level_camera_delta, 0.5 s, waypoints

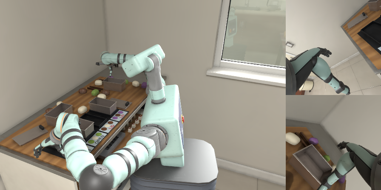R -224 688 1666, 8 98 16, 24 -18 95, 81, tips 13 -31 89, 18 110 90, 3 111 91. L -366 666 732, 0 100 0, 99 0 -14, 81, tips 13 20 98, 17 -98 99, 3 -99 100. Base. Camera 849, 0 47 88, 100 1 0

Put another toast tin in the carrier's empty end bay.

R498499519518509498500t500500500i500500501m500500500 L500500500t500501500i500500499m500500500 B500500500
